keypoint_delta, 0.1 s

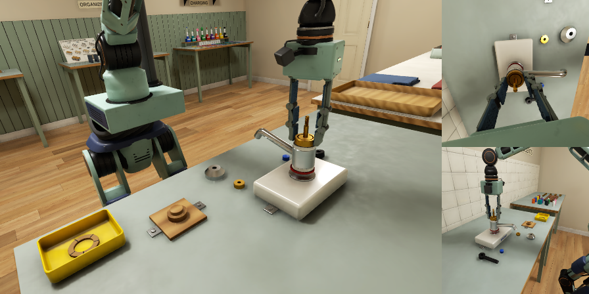R 170 227 510, 1 100 0, -79 0 62, 42. Base. Camera 374, -3 44 90, 100 6 0

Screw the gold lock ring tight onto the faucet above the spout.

R500500500476500489526500508
